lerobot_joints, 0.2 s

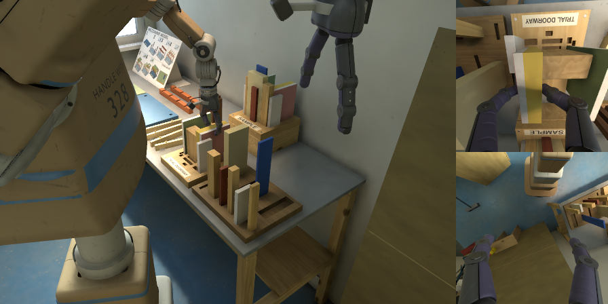R joints 136 4 -112 78 -85 48 67, 391 -122 576, 0 0 -100, 0 100 0, 126, tips 0 -74 146, 0 74 147. L joints 76 68 -124 78 -40 2 42, 306 556 151, 7 1 -100, -48 88 -2, 31, tips 0 21 145, 0 -26 146. Torso joints 758. Base. Camera 185 -550 779, 14 83 -55, 99 -15 1
{"right_j1.pos": 135.9, "right_j2.pos": 3.8, "right_j3.pos": -112.2, "right_j4.pos": 77.7, "right_j5.pos": -84.6, "right_j6.pos": 48.3, "right_j7.pos": 67.0, "right_grip.pos": 100, "right_thumb_x.pos": 0.0, "right_thumb_y.pos": -74.4, "right_thumb_z.pos": 146.1, "right_index_x.pos": 0.0, "right_index_y.pos": 73.6, "right_index_z.pos": 146.7, "left_j1.pos": 76.0, "left_j2.pos": 68.4, "left_j3.pos": -123.6, "left_j4.pos": 78.4, "left_j5.pos": -39.6, "left_j6.pos": 1.6, "left_j7.pos": 41.9, "left_grip.pos": 24, "left_thumb_x.pos": 0.0, "left_thumb_y.pos": 21.0, "left_thumb_z.pos": 145.4, "left_index_x.pos": 0.0, "left_index_y.pos": -26.4, "left_index_z.pos": 146.2, "t1.pos": 758.0, "forward.pos": 0.0, "left.pos": 0.0, "turn_left.pos": 0.0}

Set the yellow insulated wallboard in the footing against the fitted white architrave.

{"right_j1.pos": 136.0, "right_j2.pos": 3.9, "right_j3.pos": -112.0, "right_j4.pos": 78.0, "right_j5.pos": -84.7, "right_j6.pos": 48.2, "right_j7.pos": 67.2, "right_grip.pos": 100, "right_thumb_x.pos": 0.0, "right_thumb_y.pos": -74.4, "right_thumb_z.pos": 146.1, "right_index_x.pos": 0.0, "right_index_y.pos": 73.6, "right_index_z.pos": 146.8, "left_j1.pos": 74.9, "left_j2.pos": 67.7, "left_j3.pos": -123.5, "left_j4.pos": 77.5, "left_j5.pos": -38.8, "left_j6.pos": 1.8, "left_j7.pos": 42.0, "left_grip.pos": 24, "left_thumb_x.pos": 0.0, "left_thumb_y.pos": 23.1, "left_thumb_z.pos": 145.4, "left_index_x.pos": 0.0, "left_index_y.pos": -28.4, "left_index_z.pos": 146.2, "t1.pos": 758.0, "forward.pos": 0.1, "left.pos": 0.0, "turn_left.pos": 0.0}
